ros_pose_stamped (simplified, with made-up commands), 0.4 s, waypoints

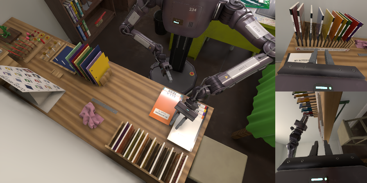R 382 33 14, 78 63 0, 0 0 -100, 20. L 705 146 141, 84 -30 -46, -28 -95 13, 24. Base. Camera 929 99 950, -37 -23 -90, -40 92 -8
right_pose: {position: {x: 0.3824, y: 0.0328, z: 0.0141}, orientation: {x: -0.636, y: 0.307, z: -0.305, w: 0.639}}
right_gripper: {position: 0.0195}
left_pose: {position: {x: 0.7052, y: 0.1464, z: 0.1406}, orientation: {x: 0.849, y: -0.087, z: 0.506, w: 0.126}}
left_gripper: {position: 0.0243}
base: {forward: 0.0000, left: 0.0000, turn_left: 0.000}

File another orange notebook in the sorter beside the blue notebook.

right_pose: {position: {x: 0.3820, y: 0.0328, z: 0.0145}, orientation: {x: -0.636, y: 0.307, z: -0.305, w: 0.638}}
left_pose: {position: {x: 0.6097, y: 0.0724, z: 0.0866}, orientation: {x: 0.899, y: -0.130, z: 0.354, w: 0.220}}
base: {forward: 0.0000, left: 0.0001, turn_left: 0.000}
